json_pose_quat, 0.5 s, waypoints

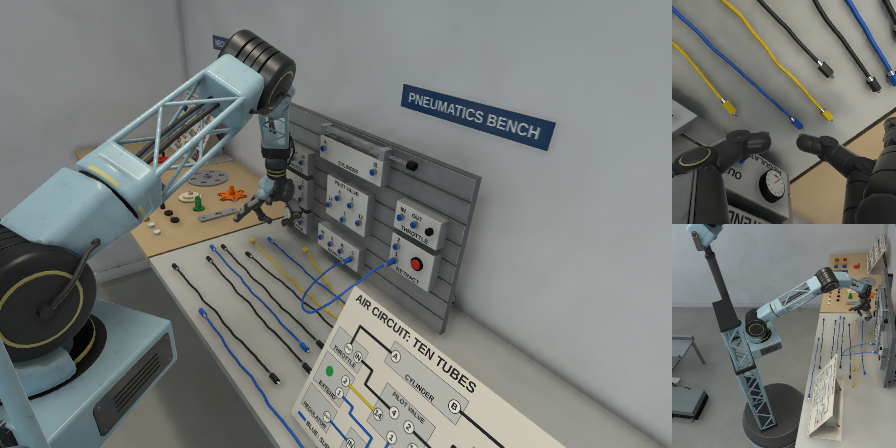R 894 57 90, 7 5 -100, -14 99 4, 30, tips 0 -28 158, 30 124 157, 0 25 161, -30 125 156. Base. Camera -202 -471 769, 84 25 -49, 31 -95 5
{"arm": {"position": [0.894, 0.057, 0.090], "rotation": [0.037, -0.067, 0.997, 0.021], "gripper": 0.030, "thumb": [0.000, -0.028, 0.158], "index": [0.030, 0.124, 0.157], "middle": [0.000, 0.025, 0.161], "ring": [-0.030, 0.125, 0.156]}, "base": [0.000, 0.000, 0.000]}

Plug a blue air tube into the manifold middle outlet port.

{"arm": {"position": [0.899, 0.064, 0.090], "rotation": [0.040, -0.076, 0.996, 0.018], "middle": [0.000, 0.025, 0.160]}}
